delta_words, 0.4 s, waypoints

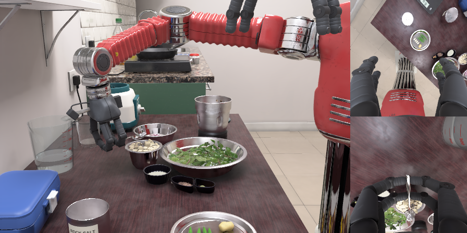R -177 327 881, 10 99 11, -57 -3 82, 4, tips 18 -10 130, 18 9 130, -18 9 130, -18 -9 130. L 153 7 531, 0 100 0, -69 0 72, 126, tips 18 74 147, 18 -74 147, -18 -74 147, -18 74 147. Camera 406, 0 26 96, 100 1 0

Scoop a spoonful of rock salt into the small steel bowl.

R left 1 up 8 near 1 tipnear 8 ccw 1 tipleft 1 close 4t500505497i499493496m499493495r499508494
